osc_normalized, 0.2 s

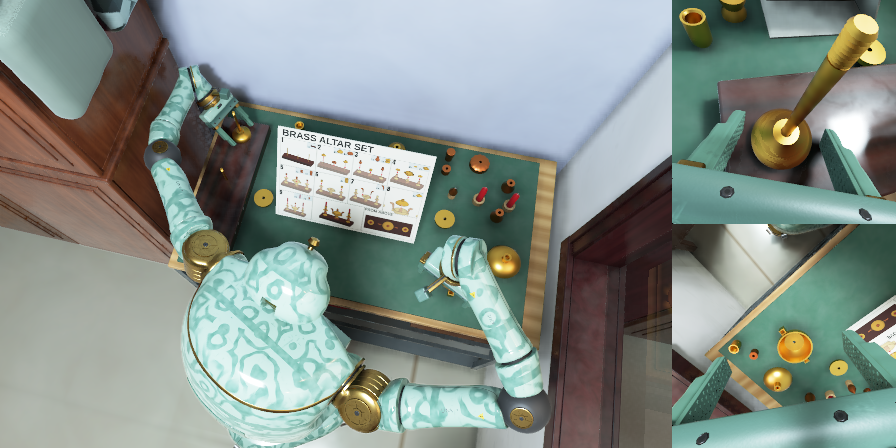R 423 -217 336, 0 0 -100, 0 100 0, 110. L 485 549 67, 6 -70 -71, -100 -9 0, 75. Base. Camera 83 -229 1444, 25 24 -94, 65 -76 -2

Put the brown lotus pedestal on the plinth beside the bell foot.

[0.000, 0.000, 0.000, 0.000, 0.000, 0.000, -1.00, 0.003, 0.001, 0.052, 0.000, 0.000, 0.000, -0.36, 0.000, 0.000, 0.000]
